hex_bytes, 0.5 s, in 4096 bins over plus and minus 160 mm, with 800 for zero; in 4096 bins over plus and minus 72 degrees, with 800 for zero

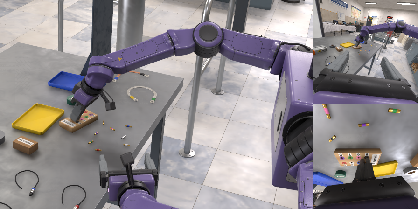R -189 859 1467, -39 91 17, -40 0 -92, 4. L -13 697 998, -18 7 98, 98 -1 18, 94. Camera 894, 4 48 88, 100 -9 0

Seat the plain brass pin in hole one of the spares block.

7FF805804800800800CD3800800800800800800000
